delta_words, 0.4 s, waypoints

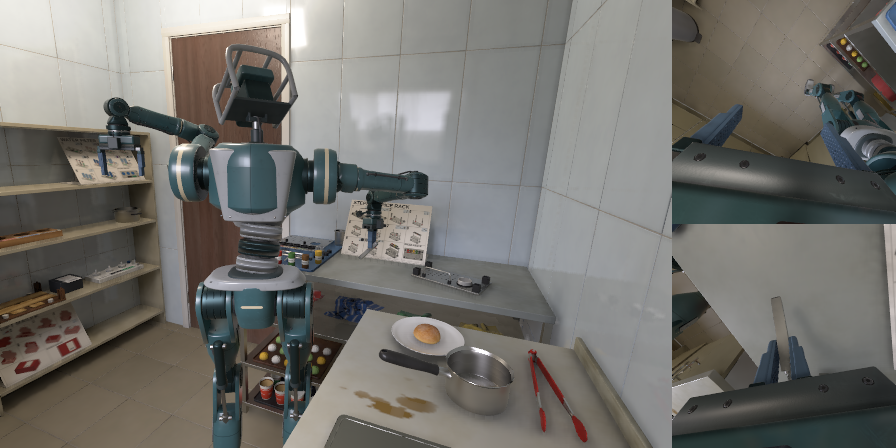R 169 400 1398, -3 99 -16, 55 15 82, 15. L -725 93 1142, 0 100 0, 100 0 8, 110. Base. Camera 519, 1 22 98, 100 -3 0

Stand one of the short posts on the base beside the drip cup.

R right 126 up 19 near 73 tipnear 7 cw 1 tipright 13 close 14 L right 0 B500500500
